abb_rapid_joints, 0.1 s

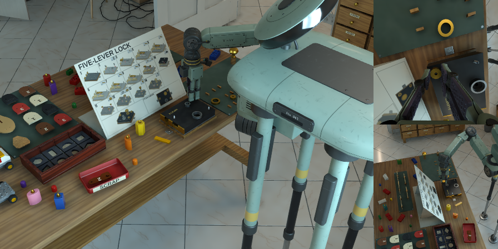R joints 77 111 -83 122 -68 84 150, 613 -87 868, 0 0 -100, -97 26 0, 23. Torso joints 581. Base. Camera -488 1015 1960, 56 -54 -63, -70 -71 0
MoveAbsJ [77.3,111.4,-82.9,121.7,-68.0,84.4,149.7], vmax, fine, tool0;
g_MoveTo 22.5;
Set_torso [580.9];
Set_base [0.0,0.0,0.0];

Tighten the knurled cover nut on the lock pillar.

MoveAbsJ [77.1,110.3,-82.4,121.6,-68.7,85.4,142.3], vmax, fine, tool0;
g_MoveTo 37.5;
Set_base [-0.1,-0.1,0.0];
